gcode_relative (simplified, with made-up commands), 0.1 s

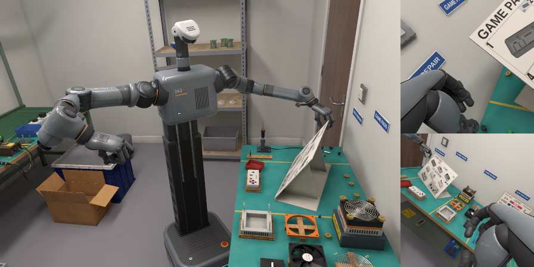R 499 -419 433, -12 15 -98, 43 90 9, 10, tips 17 28 108, 26 65 109, 6 44 75, -13 40 66. L 277 725 182, 20 10 -97, -94 -27 -22, 22, tips 16 -28 124, 25 -66 125, 6 -66 125, -13 -40 67. Base. Camera 1363 -476 910, -83 34 -44, 41 91 -8

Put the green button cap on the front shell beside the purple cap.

T1 G91 G1 X0.0 Y0.0 Z0.0 A0.0 B0.0 C0.0 S9.9
T2 G91 G1 X2.7 Y-1.5 Z-23.4 A-0.8 B1.3 C1.1 S22.4
